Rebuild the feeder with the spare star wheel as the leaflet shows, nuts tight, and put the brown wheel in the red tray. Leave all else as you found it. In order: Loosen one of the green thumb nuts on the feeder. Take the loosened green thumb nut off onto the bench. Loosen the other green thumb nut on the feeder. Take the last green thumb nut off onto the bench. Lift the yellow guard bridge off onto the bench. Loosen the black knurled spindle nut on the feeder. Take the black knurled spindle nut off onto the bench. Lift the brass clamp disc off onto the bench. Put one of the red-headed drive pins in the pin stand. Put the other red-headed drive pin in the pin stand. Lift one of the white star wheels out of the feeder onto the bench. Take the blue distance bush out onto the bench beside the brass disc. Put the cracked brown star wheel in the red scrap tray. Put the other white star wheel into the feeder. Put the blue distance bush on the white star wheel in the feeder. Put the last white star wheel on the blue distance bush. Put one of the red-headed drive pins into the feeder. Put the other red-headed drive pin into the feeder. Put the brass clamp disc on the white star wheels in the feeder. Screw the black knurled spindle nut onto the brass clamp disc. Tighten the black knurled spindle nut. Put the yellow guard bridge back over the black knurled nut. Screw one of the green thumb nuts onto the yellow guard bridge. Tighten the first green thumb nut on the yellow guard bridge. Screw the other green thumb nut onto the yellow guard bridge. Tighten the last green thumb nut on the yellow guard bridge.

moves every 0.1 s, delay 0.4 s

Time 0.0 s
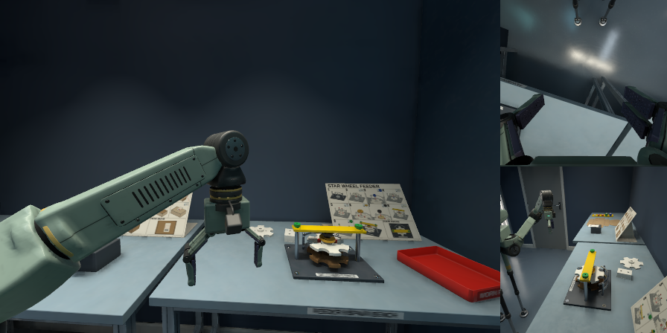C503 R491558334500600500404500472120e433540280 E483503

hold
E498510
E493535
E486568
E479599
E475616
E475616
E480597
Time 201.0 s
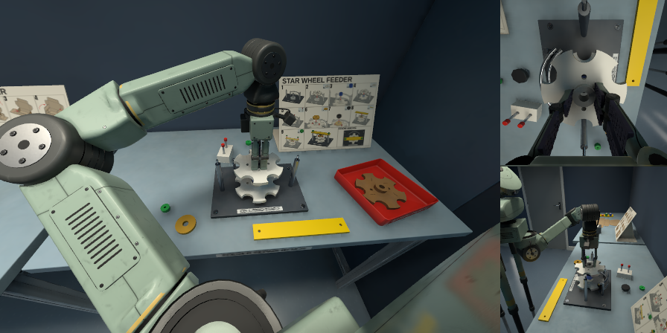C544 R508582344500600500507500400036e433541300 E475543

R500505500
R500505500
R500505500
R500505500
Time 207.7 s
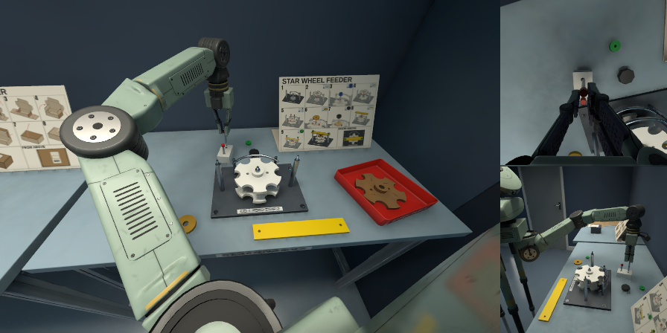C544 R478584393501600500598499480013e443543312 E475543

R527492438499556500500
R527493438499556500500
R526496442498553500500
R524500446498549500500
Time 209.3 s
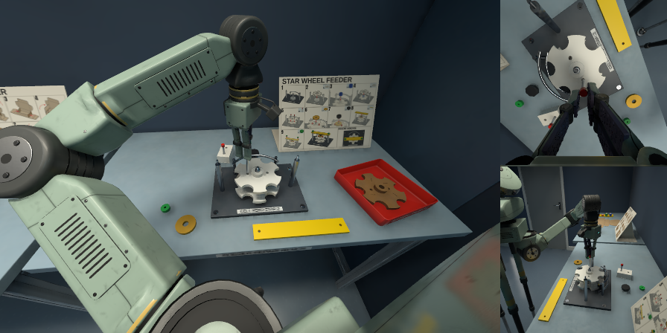C544 R499573344500600500457500410013e429543297 E475543

R500505501
R500505500
R500505500
R500506500
R500506500
R500506500
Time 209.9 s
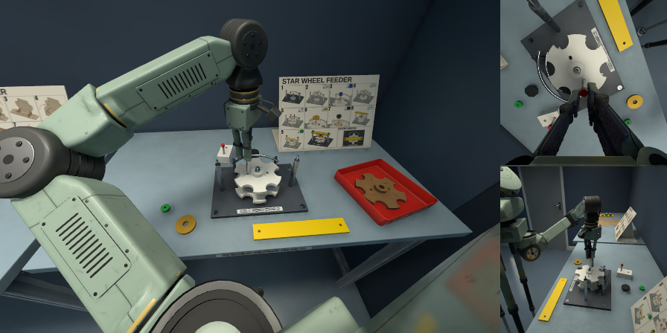C544 R499575344500600500457500410013e429544297 E475543

R500505500
R500505500
R500505500
R499506500
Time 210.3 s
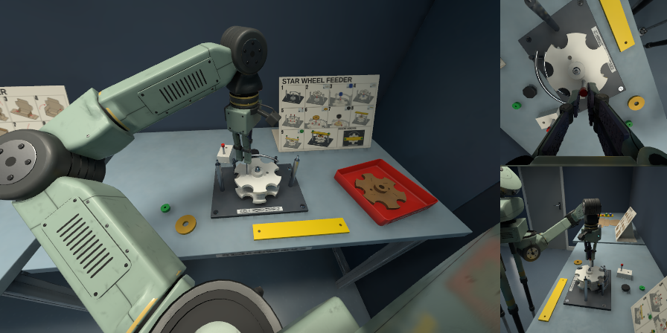C544 R499577344500600500457500410013e428545297 E475543

R499506500
R500506500
R500506500
R500505500
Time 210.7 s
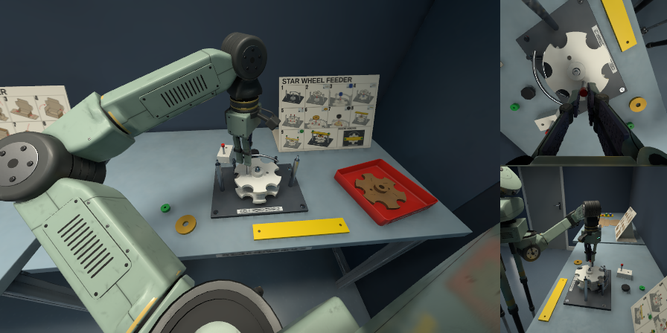C544 R499579344500600500457500410013e428546297 E475543

R500505500
R500505500
R500506500
R500506500
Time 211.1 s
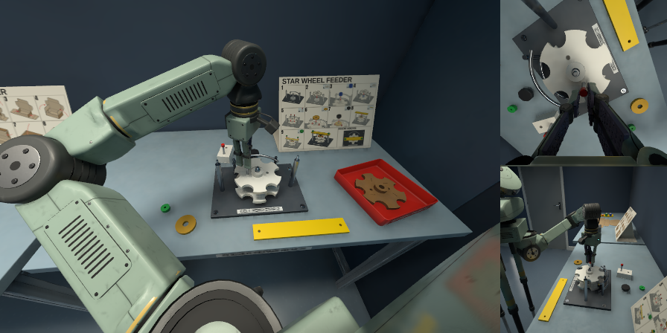C544 R499582344500600500457500410013e427548297 E475543

R500506500
R500505500
R500505500
R500506500
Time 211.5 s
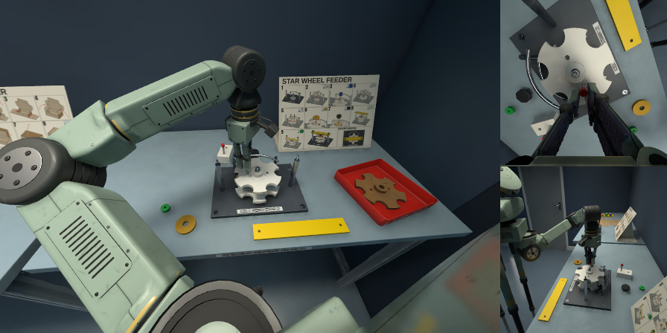C544 R499584345500600500457500410013e427549297 E475543

R500506500
R500506501
R500505500
R500505500
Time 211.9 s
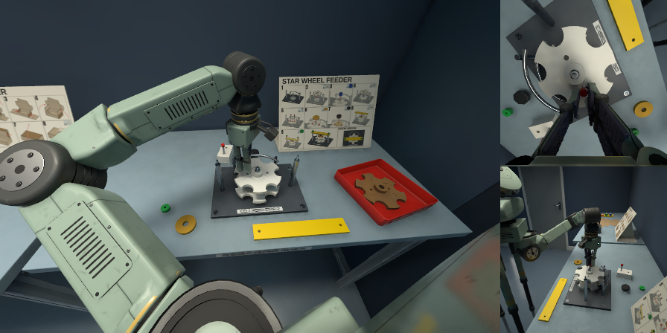C544 R499587344500600500457500410013e426550297 E475543

R500506500
R500506500
R500504500
hold
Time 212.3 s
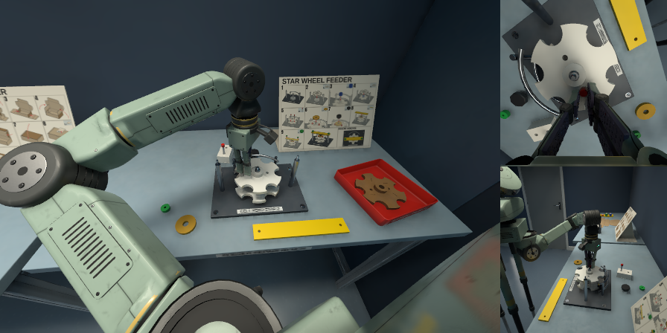C544 R499589344500600500457500410013e426551298 E475543

hold
R500501500500500500510
hold
hold
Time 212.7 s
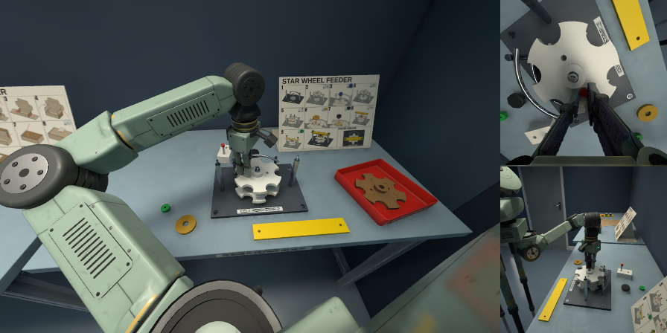C544 R499591344500600500457500410013e425552297 E475543

hold
R500498500
R500490500500499500500
R500481501500496500500
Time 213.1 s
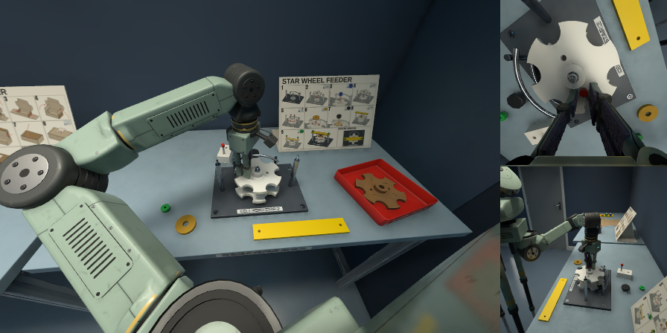C544 R499591344500600500457500410023e425552297 E475543

R498475505500485500500
R494475512500472500500
R487485524500461500500
R480496536500455500500
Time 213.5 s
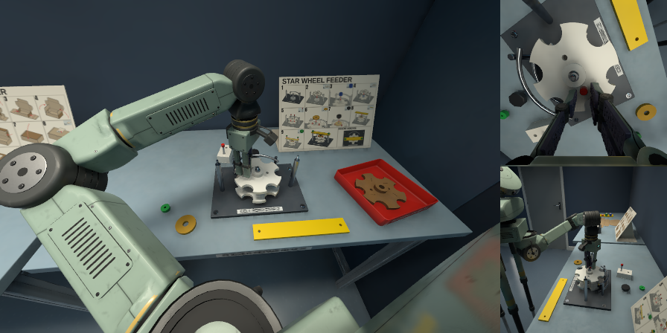C544 R499589344500600500458500409023e425551297 E475543

R476502544500450500500
R473503548501446500500e510496510
R473504549501444500500e510504516
R473506549500445500500e513502517
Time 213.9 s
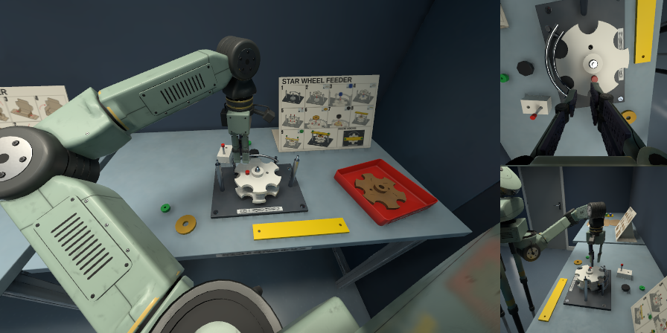C544 R495581352500600500500500400023e428543296 E475543

R475508547501446501500e515499516
R479511539501452501500e513500514
R485517526501465501500
R492519513501480501500
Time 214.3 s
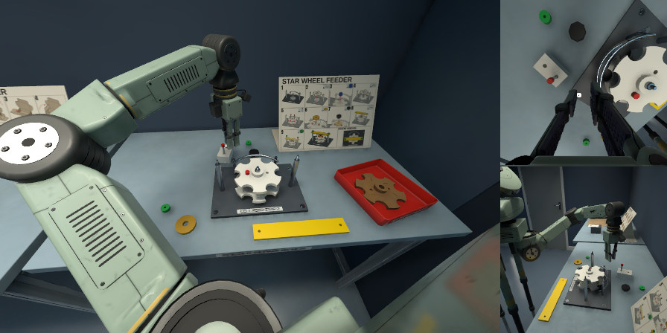C544 R484582372501600499572499430023e432541299 E475543

R498513504501492500500
hold
hold
hold
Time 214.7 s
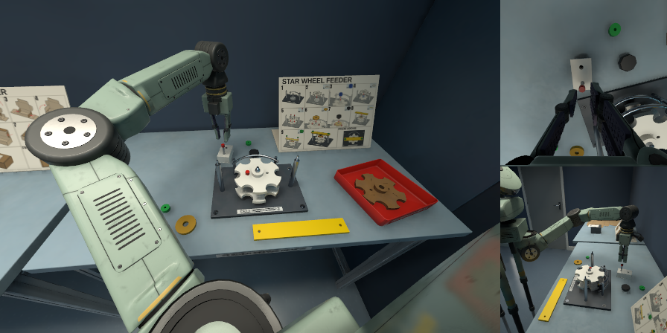C544 R477588386500600499599500483023e438542306 E475543

hold
hold
hold
R500507501500499501500
R500514501
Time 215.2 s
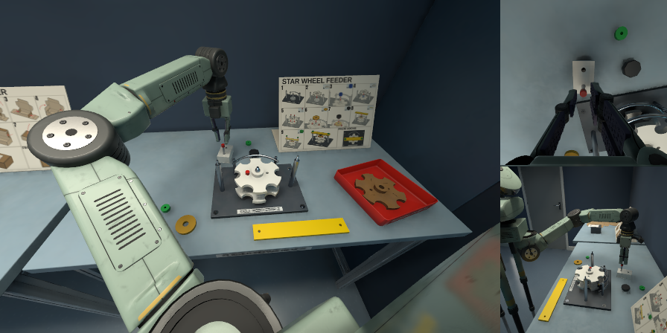C544 R476590386501600500599499487023e437543306 E475543

R500515501
R500510501
R500505500
hold
hold
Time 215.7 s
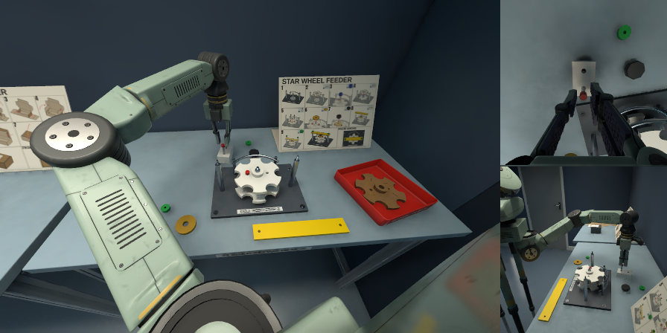C544 R476593387500600500599500488023e437544306 E475543

hold
R500500500500500500477
hold
hold
hold
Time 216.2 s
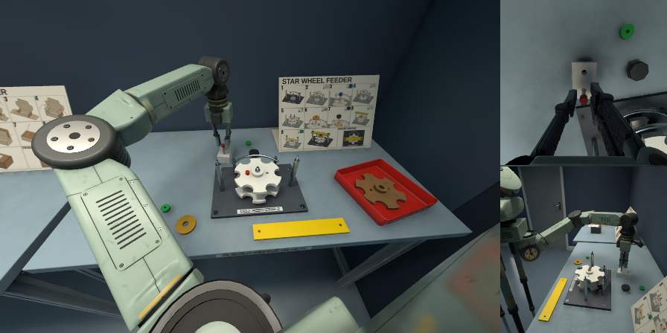C544 R476595387500600500599500488023e436545306 E475543

hold
hold
hold
hold
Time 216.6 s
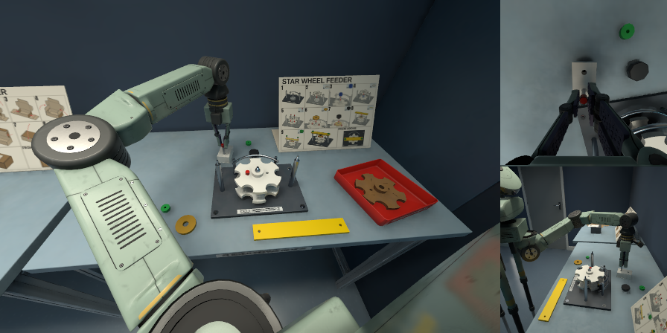C544 R476595387500600500599500488013e436545306 E475543

R500495500
R500485500
R501477500
R501474499500501500500
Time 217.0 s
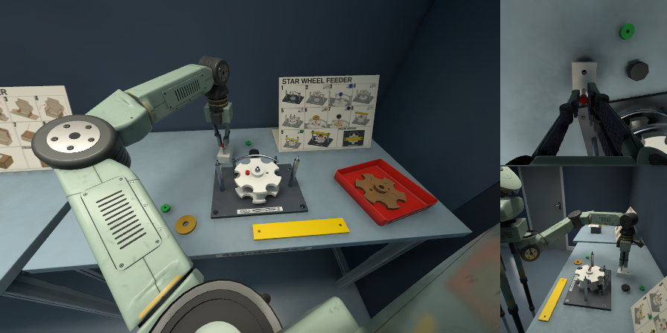C544 R476595387500600500599500488013e436545306 E475543

R506471493500506500500
R516466484500513500500
R528465473500519500500e501492495
R538469463500522500500e498498496
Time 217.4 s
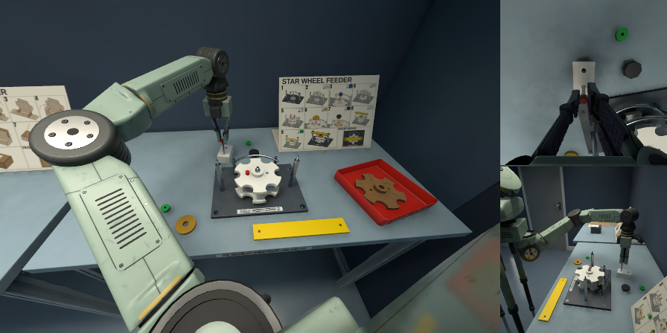C544 R477589387500600500599500488013e438543306 E475543

R542477458499524500500
R546483455499525500500
R547487454499524500500
R547489453499524500500
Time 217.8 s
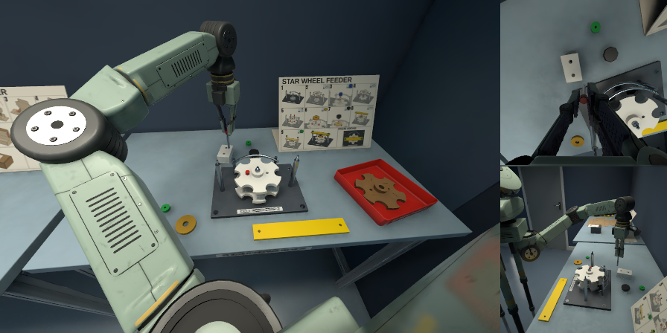C544 R485575378500600501595500467013e439538304 E475543

R543494457498522499500
R535503465498519499500
R524512476499515499500
R512519489499509500500
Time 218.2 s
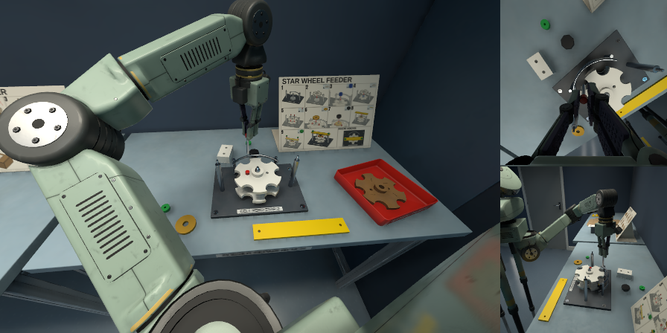C544 R504567359499600501577501436013e439535302 E475543

R505517497499505499500
R501510499
hold
hold
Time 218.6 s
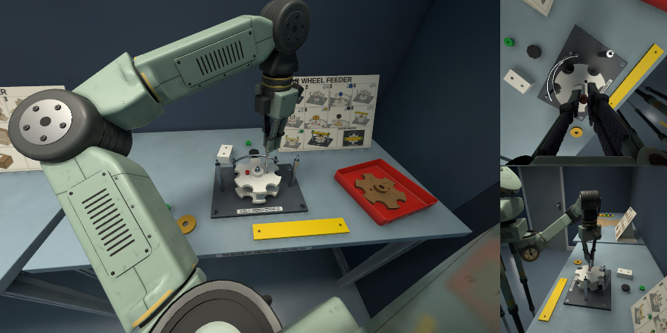C544 R517569346500600501559501419013e441535304 E475543

hold
hold
hold
hold
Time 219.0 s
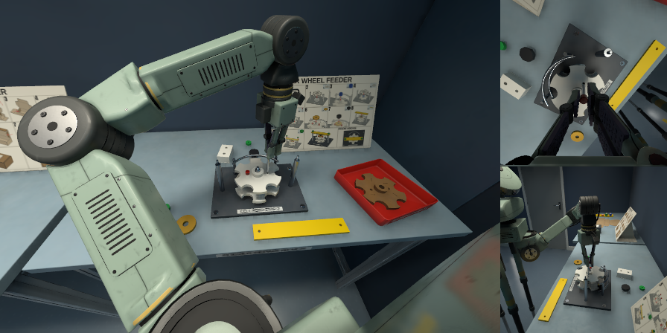C544 R517573346500600500556500417013e440537305 E475543

hold
R500502501500500501500
R501505501
R501506500
R500505500
R499505500
R499506500
R500506500
R500505500
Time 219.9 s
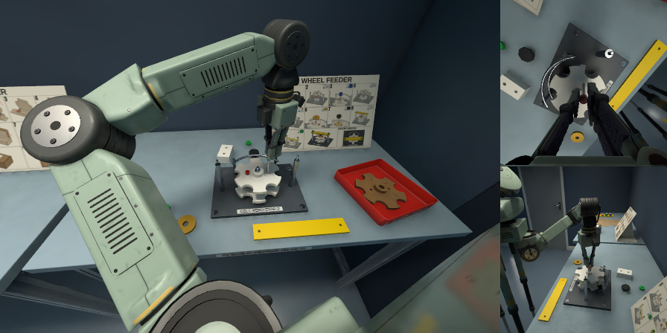C544 R518575346499600500556500417013e441537306 E475543

R500505500
R500506500
R500506500
R500506500
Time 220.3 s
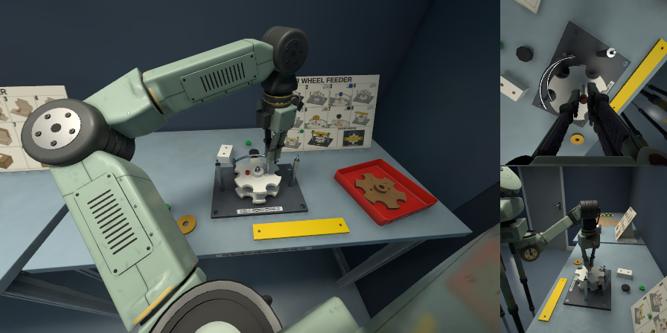C544 R517577346499600500556500417013e440538306 E475543

R500505500
R500505500
R500505500
R500506500
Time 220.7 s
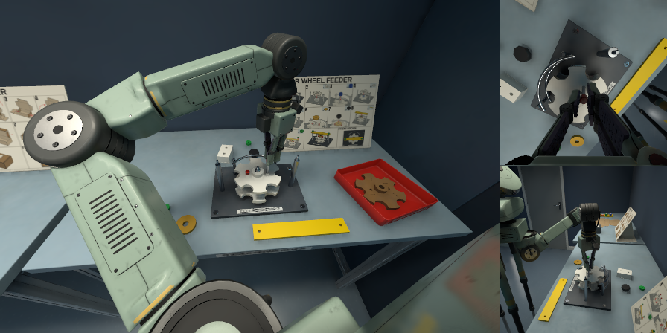C544 R518580346499600500556500417013e440539306 E475543

R500506500
R500506500
R500506500
R500505500
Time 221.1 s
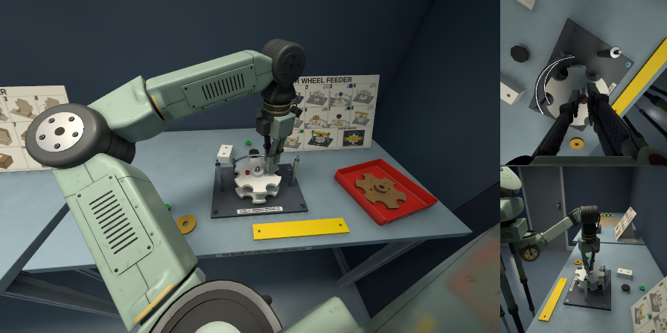C544 R518582346499600500556500417013e439540306 E475543

R500505500
R500506500
R500506500
R500505500
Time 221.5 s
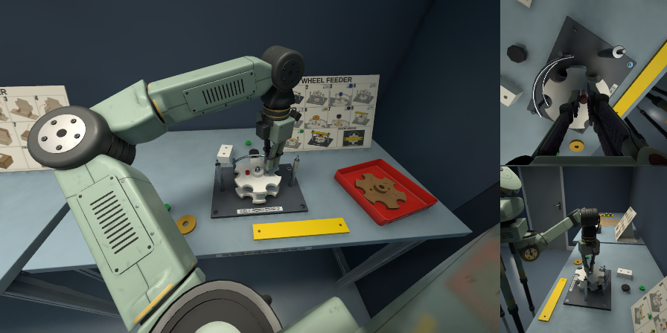C544 R518585346499600500556500417013e439541307 E475543

R500505500
R500506500
R500506500
R500505500
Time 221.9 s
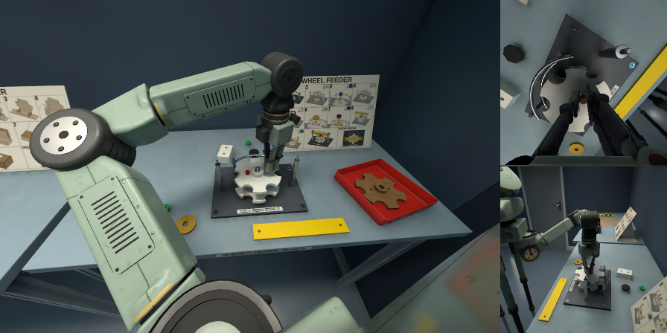C544 R518587346499600500556500417013e438542307 E475543

R500505500
R500504500
hold
hold
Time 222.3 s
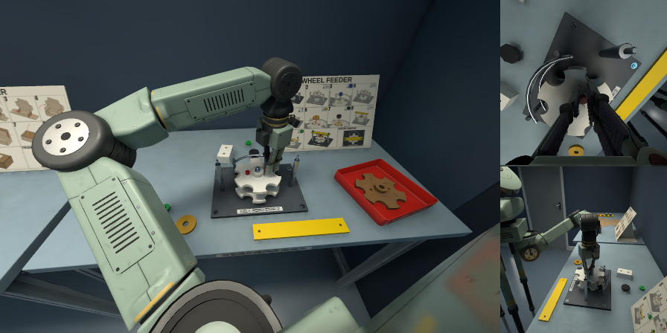C544 R518590346499600500556500417013e438543307 E475543

R500500500
hold
R500500500500500500540
R500500500501500500540
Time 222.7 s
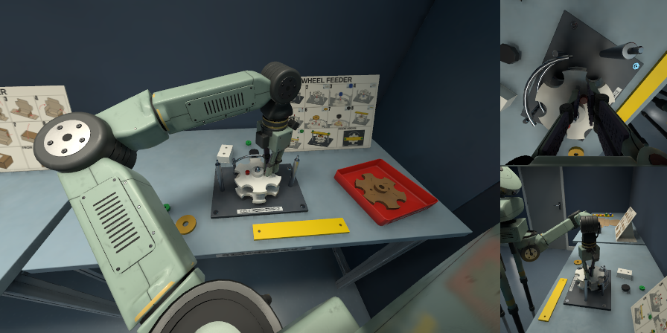C544 R518591346499600500556500417013e438544307 E475543

R500500500501500500540
R500500500500500500540
R500500500500500500540
R500500500500500500533
hold
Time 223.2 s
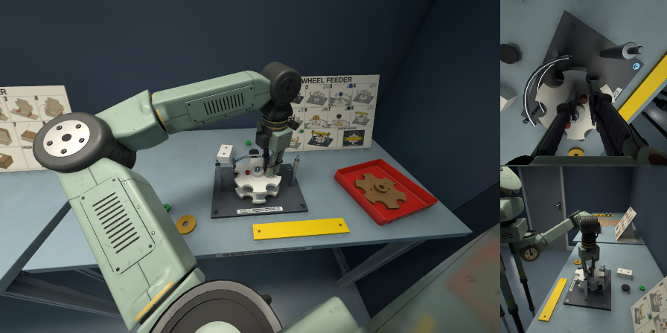C544 R518591346499600501556501417023e437544307 E475543

hold
hold
hold
R499495500
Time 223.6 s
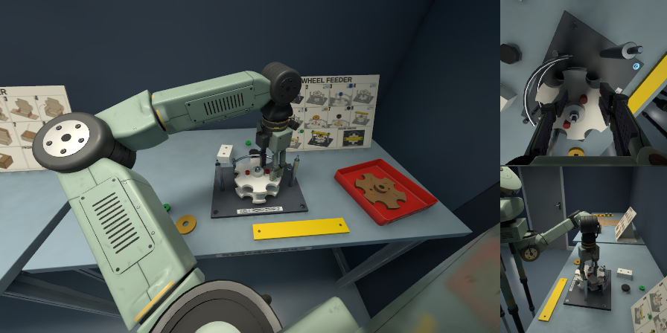C544 R518591346500600501556501417058e437544307 E475543

R499485499
R494478495
R485476487
R472481477
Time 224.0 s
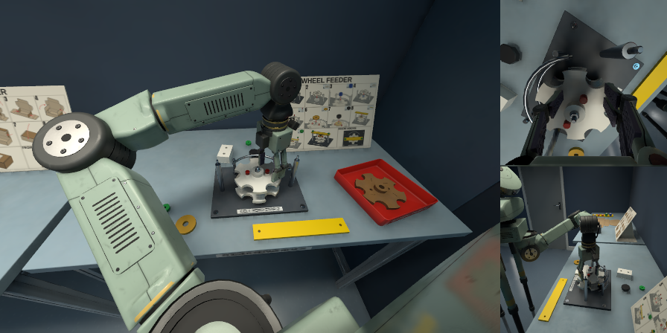C544 R518591346499600500556501417069e437544307 E475543

R459490466e465509464
R450498459
R447502457499500500500
R448508459e464516439
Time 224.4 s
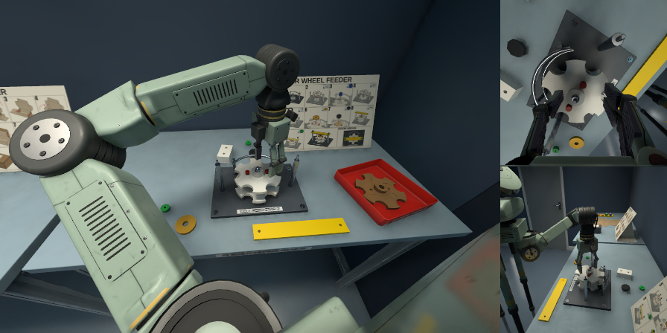C544 R513582342500600501556501417069e436541304 E475543

R448518462e470510427
R446527469e476508420
R445531480e485510426
R445533487e492511435
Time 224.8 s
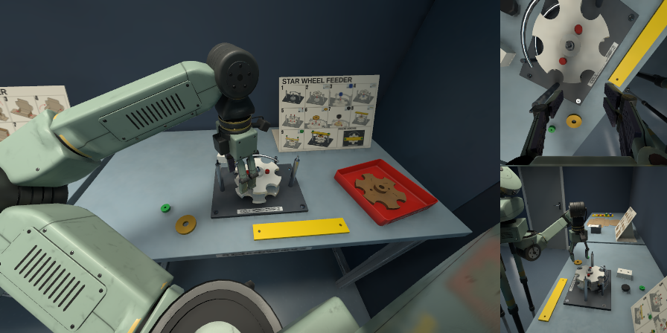C544 R493581326500600501556501417069e420547285 E475543

R448535490e496514444
R463532493e497516463
R480528496
R493519499
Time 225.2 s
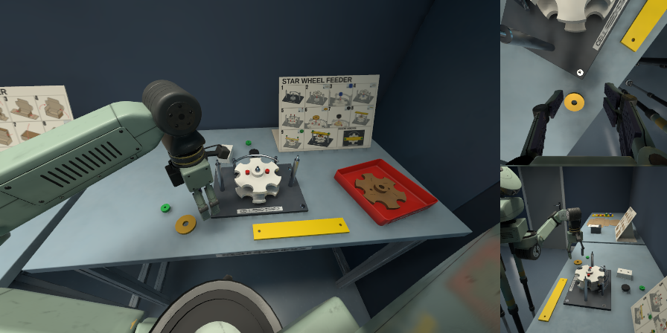C544 R469593314500600501556501417069e409552254 E475543

R498509500
hold
hold
hold
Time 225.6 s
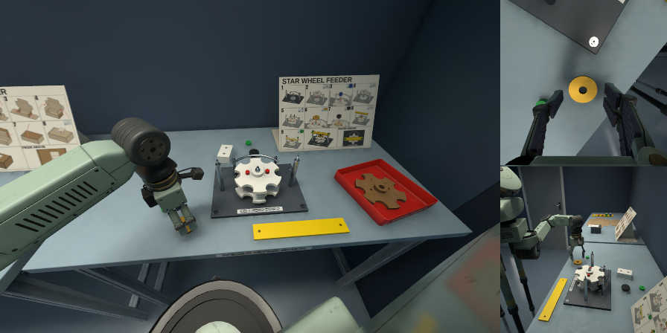C544 R456606312500600500556500417069e408559237 E475543

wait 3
R499508500
R499514499
R500515500
R500510500
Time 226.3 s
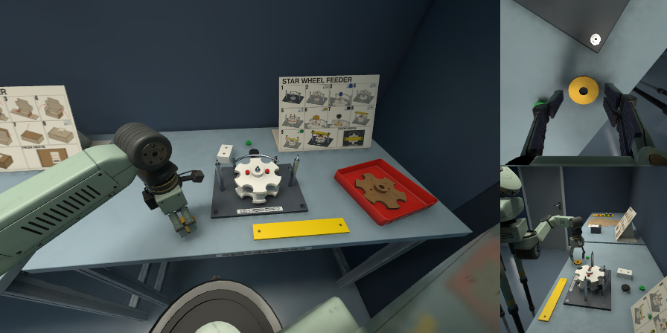C544 R456607312500600500556500417069e408560237 E475543

R500505500
hold
hold
R500500500500500500460
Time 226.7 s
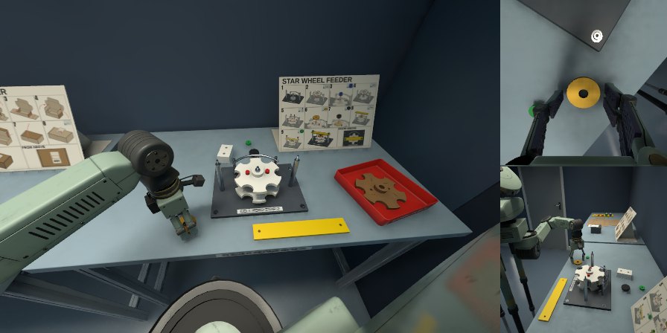C544 R456611311500600500556500417069e407562236 E475543

R500500500500500499460
R500500500500500499460
R500500500500500500460
R500500500500500500460
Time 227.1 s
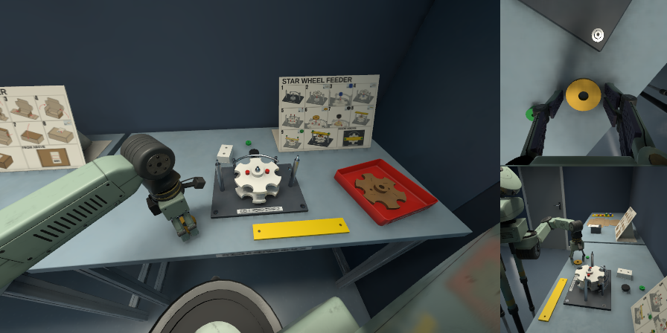C544 R456612312500600500556500417069e407562236 E475543

R500500500500500500490
R500500500500500500490
R500500500500500500490
R500499500
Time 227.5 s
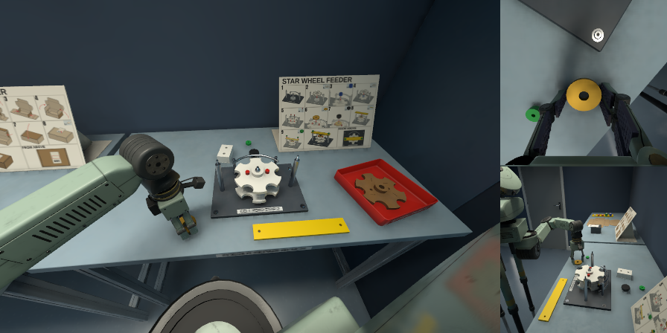C544 R456612312500600500556500417057e407563236 E475543

R501492501
R503481502
R509467506
R516455510
